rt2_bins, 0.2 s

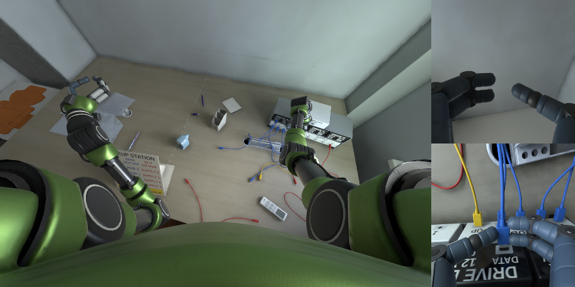R 633 -516 848, 6 2 -100, 36 93 4, 10, tips 0 -14 129, 12 14 130, -12 13 130. L 553 420 1313, 99 -9 13, 8 99 11, 20, tips 0 19 129, 12 -18 130, -12 -18 130. Base. Head 0 62. Camera 114 -16 1654, 46 1 -89, 0 -100 -1

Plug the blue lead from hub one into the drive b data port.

0 132 126 128 128 128 128 255 128 128 128 128 128 128 128 128 128 128 128 128 128 128 128 215 128 128 128 128 128 128 128 128 128 128 128 128 128 128
